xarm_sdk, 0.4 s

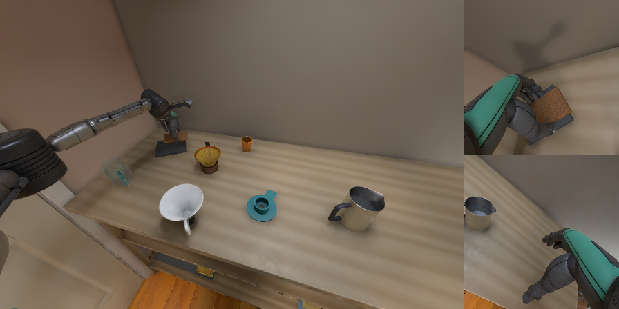R 364 -432 232, 0 0 -100, 100 0 0, 96, tips 15 -12 123, 21 106 124, 4 106 125, -13 107 122, -28 104 102. L 674 436 81, 0 0 -100, -89 -46 0, 53, tips 15 -12 125, 20 -80 125, 4 -80 125, -12 -80 121, -27 -76 109. Base. Head 15 33. Camera 144 24 480, 73 23 -64, 26 -96 -4
right.set_servo_cartesian([364.2, -432.1, 231.7, -180.0, 0.0, 90.0])
right.set_gripper_position(850)
right.move_thumb(14.9, -12.0, 123.1)
right.move_index(21.1, 105.6, 124.2)
right.move_middle(3.9, 106.3, 125.3)
right.move_ring(-12.5, 106.7, 121.6)
right.move_little(-28.2, 104.3, 102.2)
left.set_servo_cartesian([674.4, 435.9, 81.1, 179.7, -0.1, -62.8])
left.set_gripper_position(470)
left.move_thumb(15.2, -11.8, 124.5)
left.move_index(20.3, -79.9, 125.3)
left.move_middle(3.9, -79.9, 125.5)
left.move_ring(-12.1, -79.6, 121.3)
left.move_little(-27.4, -75.8, 109.4)
base.move(0.0, 0.0, 0.0)
head.move(15.5, 32.5)

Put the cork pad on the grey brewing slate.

right.set_servo_cartesian([364.3, -432.2, 231.7, -180.0, 0.0, 90.0])
left.set_servo_cartesian([679.5, 479.0, 47.7, 180.1, -0.1, -62.3])
left.set_gripper_position(339)
left.move_thumb(15.1, -28.5, 122.5)
left.move_index(21.0, -70.5, 124.5)
left.move_middle(4.2, -73.9, 124.5)
left.move_ring(-11.8, -76.9, 120.9)
left.move_little(-27.4, -75.3, 109.4)
base.move(0.0, 0.2, 0.0)
